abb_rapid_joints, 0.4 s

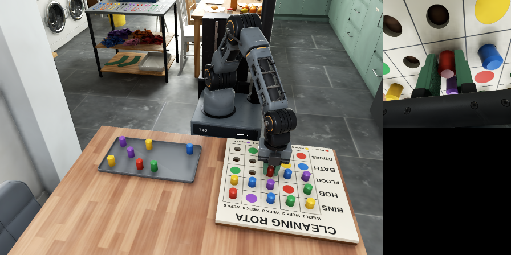R joints -29 29 99 0 53 27, 474 226 981, 0 0 -100, -3 100 0, 23. Torso joints 525. Base. Camera 1215 131 1665, -79 -18 -59, -21 98 -1
MoveAbsJ [-28.6,28.9,98.6,0.1,52.7,27.0], vmax, fine, tool0;
g_MoveTo 22.7;
Set_torso [524.7];
Set_base [0.0,0.0,0.0];

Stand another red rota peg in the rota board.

MoveAbsJ [-28.6,29.3,98.8,0.1,51.9,27.1], vmax, fine, tool0;
g_MoveTo 37.7;
